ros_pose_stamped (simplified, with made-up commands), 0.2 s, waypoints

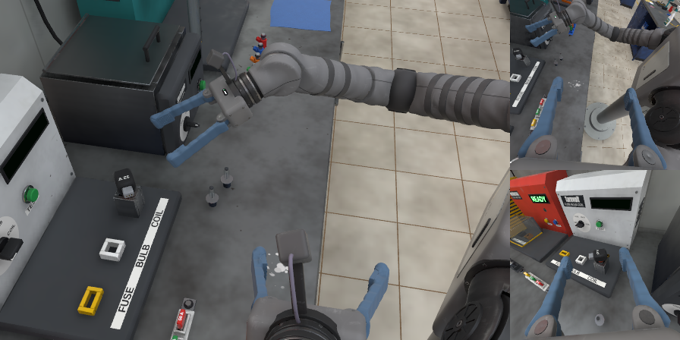R 657 108 214, 50 77 -39, 84 -54 0, 97. L 253 284 373, 27 -79 -56, -92 -38 9, 124. Camera 161 566 861, 36 -56 -74, -83 -56 2
right_pose: {position: {x: 0.6573, y: 0.1078, z: 0.2142}, orientation: {x: -0.733, y: -0.398, z: -0.483, w: 0.264}}
right_gripper: {position: 0.0971}
left_pose: {position: {x: 0.2526, y: 0.2844, z: 0.3728}, orientation: {x: 0.745, y: -0.471, z: 0.369, w: 0.293}}
left_gripper: {position: 0.1240}

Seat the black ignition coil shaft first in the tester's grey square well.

finished: true
